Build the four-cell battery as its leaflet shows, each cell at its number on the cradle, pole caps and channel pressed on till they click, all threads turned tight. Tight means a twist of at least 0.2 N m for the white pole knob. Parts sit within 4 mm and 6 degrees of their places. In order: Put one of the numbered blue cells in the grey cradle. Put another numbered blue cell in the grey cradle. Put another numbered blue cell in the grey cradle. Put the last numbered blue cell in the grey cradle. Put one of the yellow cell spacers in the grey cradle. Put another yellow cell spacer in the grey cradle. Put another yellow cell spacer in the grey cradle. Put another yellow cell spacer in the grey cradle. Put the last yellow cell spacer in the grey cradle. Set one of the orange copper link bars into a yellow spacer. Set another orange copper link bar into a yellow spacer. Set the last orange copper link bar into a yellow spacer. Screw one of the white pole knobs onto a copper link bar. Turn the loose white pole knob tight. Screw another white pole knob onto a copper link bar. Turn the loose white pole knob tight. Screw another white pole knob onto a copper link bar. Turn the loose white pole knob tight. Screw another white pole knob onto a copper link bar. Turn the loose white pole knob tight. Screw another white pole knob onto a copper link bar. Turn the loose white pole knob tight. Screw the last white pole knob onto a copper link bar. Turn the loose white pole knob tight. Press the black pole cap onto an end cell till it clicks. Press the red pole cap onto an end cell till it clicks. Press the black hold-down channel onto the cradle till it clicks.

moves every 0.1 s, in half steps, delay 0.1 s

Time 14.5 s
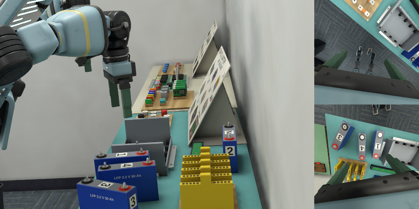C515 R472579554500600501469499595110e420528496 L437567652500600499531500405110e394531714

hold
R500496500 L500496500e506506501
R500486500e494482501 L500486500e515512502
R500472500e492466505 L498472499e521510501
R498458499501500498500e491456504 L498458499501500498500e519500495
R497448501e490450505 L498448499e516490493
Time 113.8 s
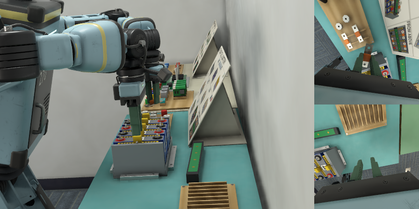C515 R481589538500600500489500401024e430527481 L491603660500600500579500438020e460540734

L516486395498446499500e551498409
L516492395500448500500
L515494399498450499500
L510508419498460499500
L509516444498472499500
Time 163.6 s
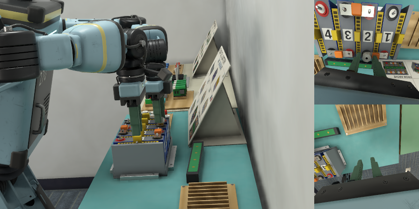C515 R481589538500600500489500401024e430527481 L495607620500600499517501599034e477544695

L500500500500388500500
L500500500500396500480
L500500500500430500500e500498500
L500500500500466500500
L500500500500488500500
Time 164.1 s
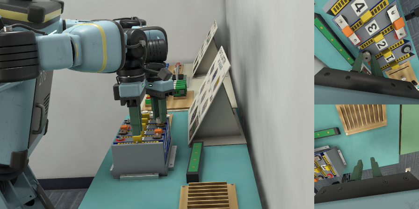C515 R481589538500600500489500401024e430527481 L495607620500600499438500579024e477546695

hold
hold
L500500500500540500500
L500500500500582500500
L500500500500598500500
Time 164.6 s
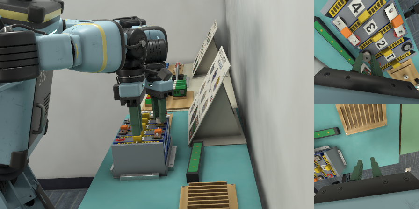C515 R481589538500600500489500401024e430527481 L495607620500600499453500588023e477545695

L500500500500598500500
L500500500500598500500
L500500500500598500500
L500500500500598500500
L500500500500600500500
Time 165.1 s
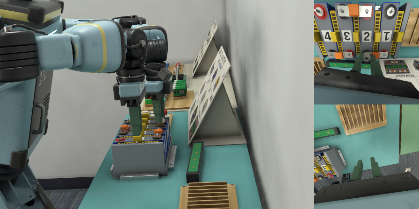C515 R481589538500600500489500401024e430527481 L495607620500600499541501591023e477544695

L500500500500598500500
L500500500500598500500
L500500500501600498500e501488498
L500500500501600498500
L500500500500598500500
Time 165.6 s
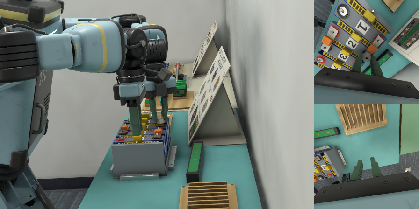C515 R481589538500600500489500401024e430527481 L495607620500600499597500523023e477542695

L500500500500598500500
L500500500500598500500
L500500500500596500500
L500500500501580498500
L500500500501562498500
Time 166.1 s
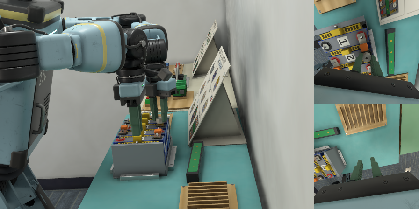C515 R481589538500600500489500401024e430527481 L495607620500600499579500439023e477542695

L500500500500552500500
L500500500500552500500
L500500500500552500500
L500500500500552500500
L500500500500550500500
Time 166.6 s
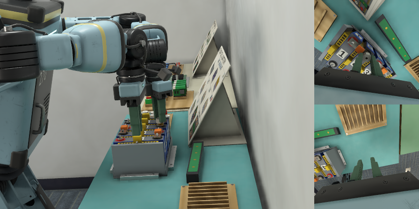C515 R481589538500600500489500401024e430527481 L495607620500600499540499408023e477541695

L500500500500550500500
L500500500500550500500
L500500500500550500500
L500500500500552500500
L500500500500552500500
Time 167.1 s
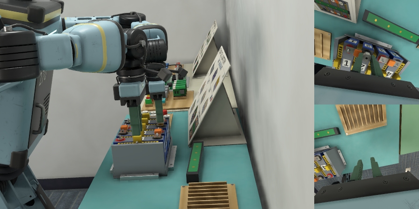C515 R481589538500600500489500401024e430527481 L495607620500600499494499400023e477541695

L500500500500552500500e501490498
L500500500500550500500
L500500500500538500500
L500500500501526498500
L500500500500492500500
